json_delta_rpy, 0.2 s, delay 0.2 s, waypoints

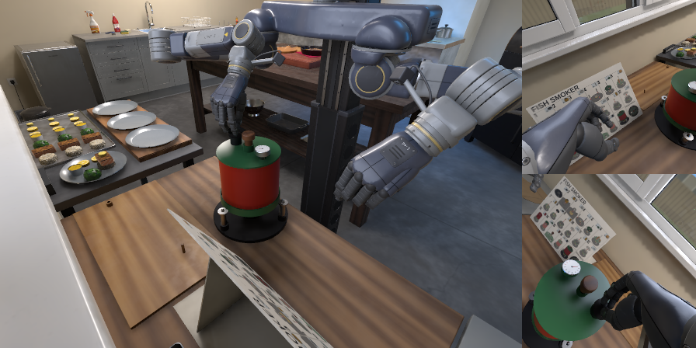R 341 -18 274, 1 1 -100, 94 33 1, 3, tips 14 37 124, 24 56 126, 6 55 124, -10 41 66, -21 39 59. L 365 348 282, -8 -37 -93, -98 20 0, 10, tips 15 -29 125, 16 -65 126, 6 -43 74, -10 -40 66, -22 -39 60. Base. Camera 741 526 582, -56 -61 -56, -74 67 0

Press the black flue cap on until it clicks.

{"right": {"position": {"x": -1.5, "y": -1.7, "z": -12.5}, "rotation": {"roll": -0.8, "pitch": 0.7, "yaw": 0.7}, "thumb": {"thumb_x": 1.1, "thumb_y": 2.0, "thumb_z": 1.0}, "index": {"index_x": 0.3, "index_y": 0.2, "index_z": 0.2}, "middle": {"middle_x": 0.1, "middle_y": 3.1, "middle_z": 3.0}, "ring": {"ring_x": -0.1, "ring_y": 0.0, "ring_z": 0.4}, "little": {"little_x": 0.0, "little_y": 0.1, "little_z": -0.6}}, "left": {"position": {"x": 2.5, "y": 0.6, "z": -0.4}, "rotation": {"roll": 0.0, "pitch": 0.2, "yaw": 0.0}, "thumb": {"thumb_x": 0.1, "thumb_y": 0.3, "thumb_z": 0.1}, "index": {"index_x": -0.1, "index_y": -0.1, "index_z": 0.0}, "middle": {"middle_x": 0.0, "middle_y": 0.3, "middle_z": 0.1}, "ring": {"ring_x": 0.0, "ring_y": 0.0, "ring_z": 0.1}, "little": {"little_x": -0.1, "little_y": -0.7, "little_z": -1.6}}, "base": {"forward": -0.6, "left": -0.5, "turn_left": 0.0}}
